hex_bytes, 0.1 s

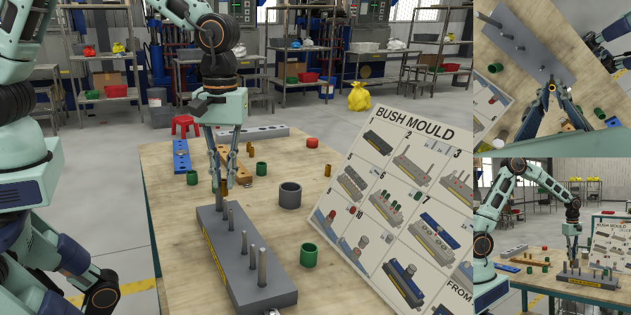R -30 301 625, 1 100 0, -98 1 20, 15. Base. Camera 431, 0 38 93, 100 1 0

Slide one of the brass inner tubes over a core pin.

8037F384E800800800EFA800800800
